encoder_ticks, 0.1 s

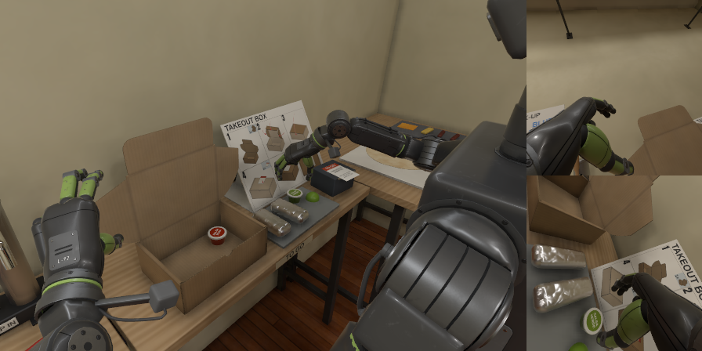R joints 48 47 -43 103 55 -69 -4, 546 -221 917, 17 -15 -97, 75 66 3, 75, tips 15 2 124, 24 92 125, 6 92 125, -10 40 66, -22 39 60. L joints 11 27 42 112 98 -60 -31, 465 377 1128, 75 -56 -34, -41 1 -91, 89, tips 15 5 124, 24 -99 125, 6 -99 125, -10 -40 66, -21 -39 60. Torso joints 406. Base. Camera 23 506 1412, 59 -65 -49, -73 -68 2
2598,2585,1554,3225,2669,1268,2004,75,15,2,124,24,92,125,6,92,125,-10,40,66,-22,39,60,2175,2357,2520,3317,3166,1371,1697,89,15,5,124,24,-99,125,6,-99,125,-10,-40,66,-21,-39,60,406,0,0,2048

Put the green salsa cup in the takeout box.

2579,2602,1558,3219,2674,1290,1992,75,15,2,124,24,92,125,6,92,125,-10,40,66,-21,39,60,2175,2357,2520,3317,3165,1371,1697,88,15,5,124,24,-98,125,6,-98,125,-10,-40,67,-21,-39,60,406,0,0,2048
